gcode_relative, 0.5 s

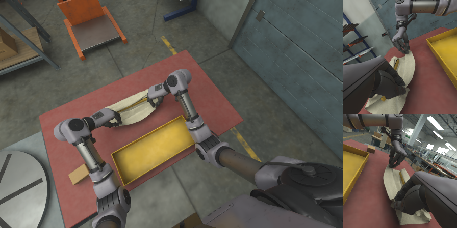R 524 -95 49, -8 25 -97, 46 87 19, 0, tips 14 36 125, 21 50 125, 5 49 126, -12 43 55, -28 40 51. L 523 108 48, -8 -24 -97, -43 88 -19, 0, tips 14 -38 125, 21 -51 126, 5 -50 126, -12 -43 56, -28 -40 51. Base. Camera 209 -27 711, 32 -17 -93, -48 -88 0

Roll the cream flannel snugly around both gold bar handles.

T1 G91 G1 X73.3 Y-2.4 Z28.3 A5.8 B-5.4 C-7.9 S0.0
T1 M100 (thumb) 0.6 2.5 -0.2
T2 G91 G1 X76.5 Y3.2 Z29.3 A-6.0 B-5.0 C7.9 S0.0
T2 M100 (thumb) 0.0 -3.1 -1.8
T2 M100 (index) 0.0 1.7 -0.9
T2 M100 (middle) 0.0 0.1 -0.8
